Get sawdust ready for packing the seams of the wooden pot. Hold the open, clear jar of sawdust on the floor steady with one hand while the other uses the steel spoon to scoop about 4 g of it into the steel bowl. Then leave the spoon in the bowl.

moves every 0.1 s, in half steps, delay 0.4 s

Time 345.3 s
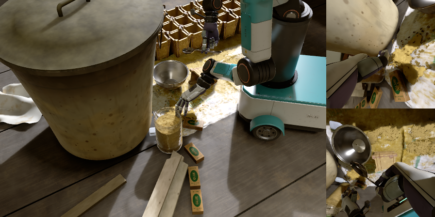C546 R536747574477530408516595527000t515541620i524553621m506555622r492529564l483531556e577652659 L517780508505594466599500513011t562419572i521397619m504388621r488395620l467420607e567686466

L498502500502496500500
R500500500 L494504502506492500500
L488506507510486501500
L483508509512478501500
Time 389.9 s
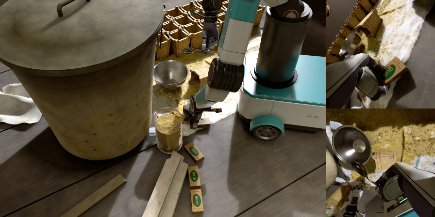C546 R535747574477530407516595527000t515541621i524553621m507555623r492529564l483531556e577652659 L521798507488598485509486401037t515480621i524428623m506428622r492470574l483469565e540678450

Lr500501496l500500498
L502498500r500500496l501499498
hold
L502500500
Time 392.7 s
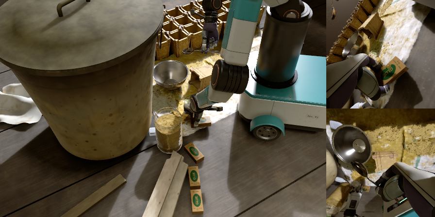C546 R536747574477530407516595527000t515541621i524553621m506555622r492529564l483531556e577652659 L522794505488598485509486401037t516480622i524428623m506428622r492472565l484469557e542676445

Le535508508
Le541510509
Le545512513
Le549512519
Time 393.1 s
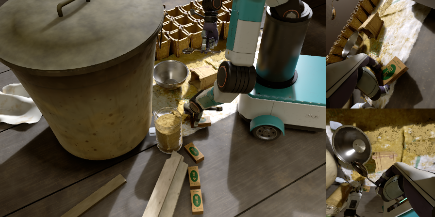C546 R535747574477530407516595527000t515541621i524553621m506555622r492529564l483531556e577652659 L521794505488598485509486401037t516480622i524428623m506428622r492472565l484469557e547677446

Le552512524
L500500500e554514530
Le555516536
Le547512535
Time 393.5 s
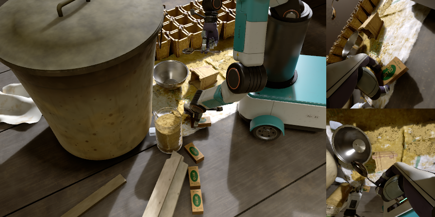C546 R535747574477530407516595527000t515541621i524553621m506555622r492529564l483531556e577653659 L522794505488598485509486401037t515480622i524428623m506428623r492472565l484469557e556679448

hold
hold
L500498498
hold
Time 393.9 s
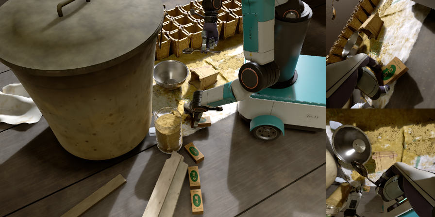C546 R536747574477530407516595527000t515541621i524553621m506555622r492529564l483531556e577653659 L522794505488598485509486401037t515480622i524428623m506428623r492472565l484469557e567682454

hold
R500500496 L496500500498500500500
R498504478504502498500e497516488 L486498501494502500500
R497510458510508493500 L472494504490506499500
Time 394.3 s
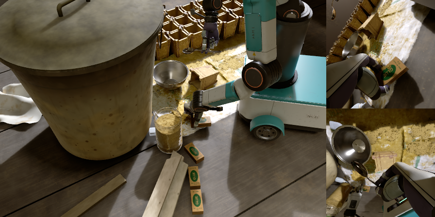C546 R536747574477530408516595527000t515541621i524553621m506555622r492529564l483531556e577652659 L522794505488598485508486401037t515480622i524428623m506428623r492472565l484469557e570683457

R495516434513512489500 L458490507484510497500
R494522416517514487500e533582427 L446490506476510498500
R491522408521516486500e547594402 L436490507474512498500
R493526406523518484500e548594382 L432490507474514498500
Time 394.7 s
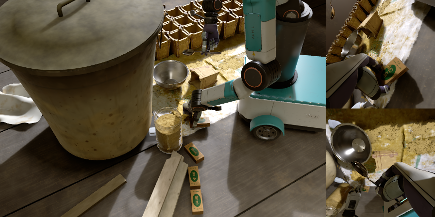C546 R535748571476532408518594529000t515541621i524553621m506555622r492529564l483531556e577654658 L520794505488598482507483402037t515480622i524428623m506428623r492472565l484469557e569683457

R490538411523520486500e540588365 L434494503476514500500
R486552419525520486500e536574353 L440498502480512499500
R484568439527518488500e529558350 L454500501486510499500t502490497
R481580457528516492500e520540354 L468500500490506501500
